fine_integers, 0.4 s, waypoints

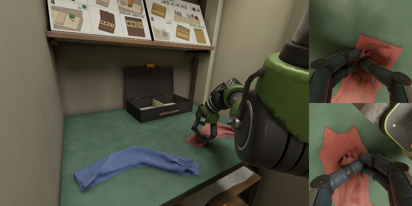R 349 -315 23, 2 -2 -100, -71 71 -3, 0, tips 0 -5 141, 12 6 144, -12 7 144. L 438 -66 23, 2 1 -100, 91 40 2, 0, tips 0 5 141, 12 -7 144, -12 -8 144. Base. Camera 76 388 355, 82 -48 -31, -49 -87 4
34926,-31518,2264,-12009,28927,-369,0,0,-474,14053,1152,562,14358,-1151,721,14439,43756,-6580,2279,17067,26175,279,0,0,548,14054,1151,-741,14354,-1151,-754,14374,0,0,0

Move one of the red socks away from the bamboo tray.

34915,-31545,2541,-11886,28990,-350,4656,0,-3217,14564,1151,3205,14681,-1152,3146,14656,43716,-6583,2509,17085,26189,277,4700,0,3215,14533,1151,-3094,14649,-1151,-3173,14695,14,7,2
